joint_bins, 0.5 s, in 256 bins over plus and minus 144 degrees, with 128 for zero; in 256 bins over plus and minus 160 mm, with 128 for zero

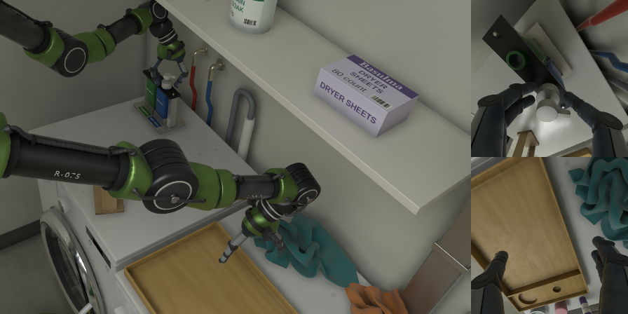R joints -5 55 20 3 -115 5, 662 -165 138, 0 0 -100, 100 0 0, 126, tips 0 -75 146, 12 74 147, -12 74 147. L joints 35 38 58 36 -81 119, 632 524 172, -6 -6 -100, 89 -46 -2, 43, tips 0 30 145, 12 -29 146, -12 -30 147. Torso joints 776. Base. Camera 233 -753 1086, 36 65 -67, 92 -35 15

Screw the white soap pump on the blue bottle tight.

128 128 128 128 128 128 255 128 128 128 128 128 128 128 128 128 125 122 138 108 140 163 69 128 124 128 128 132 128 128 132 128 128 128 128 128
